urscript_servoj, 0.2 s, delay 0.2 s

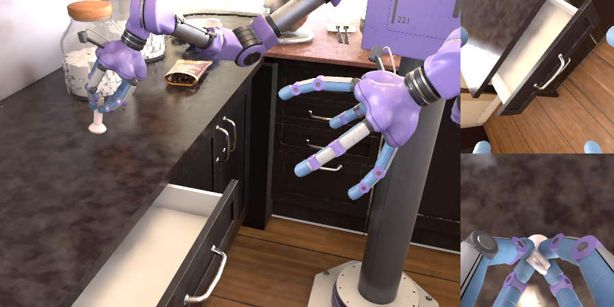R joints 34 39 82 53 -112 -154, 694 -643 1034, 38 -37 -85, -92 -9 -38, 18, tips 0 -18 178, 15 0 178, -1 20 178, -15 -1 177. L joints 51 -8 75 89 -130 78, 731 -5 1137, 17 -73 -67, -98 -16 -7, 195, tips 0 110 179, 110 0 179, 0 -110 179, -110 0 179. Camera 1448 279 1555, -71 -48 -51, -56 83 0
servoj([0.6010, 0.6722, 1.4381, 0.9244, -1.9627, -2.6956]) # right
rq_move(231) # right
set_thumb([0.000, -0.018, 0.178]) # right
set_index([0.015, 0.000, 0.178]) # right
set_middle([-0.001, 0.020, 0.178]) # right
set_ring([-0.015, -0.001, 0.177]) # right
servoj([0.8828, -0.1381, 1.3151, 1.5461, -2.2722, 1.3644]) # left
rq_move(0) # left
set_thumb([0.000, 0.110, 0.179]) # left
set_index([0.110, 0.000, 0.179]) # left
set_middle([0.000, -0.110, 0.179]) # left
set_ring([-0.110, 0.000, 0.179]) # left

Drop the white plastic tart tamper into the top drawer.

servoj([0.6092, 0.6655, 1.4342, 0.9193, -1.9744, -2.6858]) # right
rq_move(251) # right
set_thumb([0.000, -0.005, 0.171]) # right
set_index([-0.005, -0.001, 0.166]) # right
set_middle([0.001, -0.002, 0.166]) # right
set_ring([0.003, 0.002, 0.167]) # right
